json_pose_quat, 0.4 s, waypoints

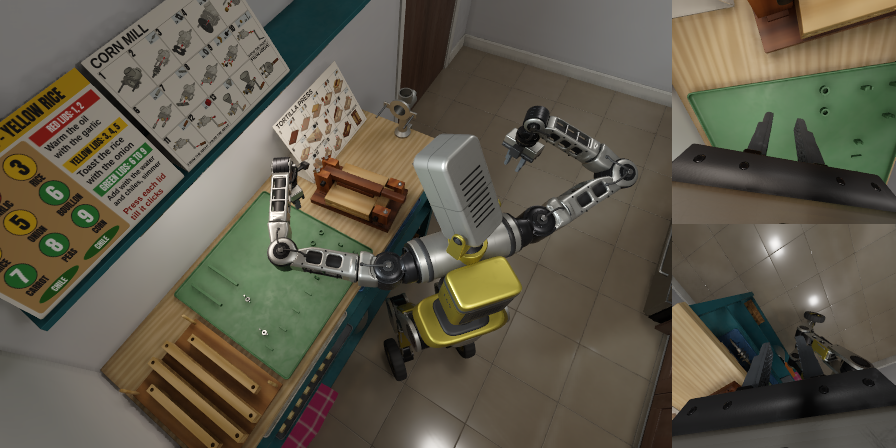R 310 -330 217, 0 1 -100, -91 -42 0, 34. L 464 420 150, 0 0 -100, -95 -32 0, 30. Base. Camera -319 384 1279, 50 -6 -87, -28 -95 -9
{"right": {"position": [0.310, -0.330, 0.217], "rotation": [0.003, -0.842, 0.539, 0.002], "gripper": 0.034}, "left": {"position": [0.464, 0.420, 0.150], "rotation": [0.001, 0.811, -0.585, 0.001], "gripper": 0.030}, "base": [0.000, 0.000, 0.000]}

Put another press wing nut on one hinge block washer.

{"left": {"position": [0.399, 0.488, 0.129], "rotation": [0.003, 0.921, -0.391, -0.002]}}
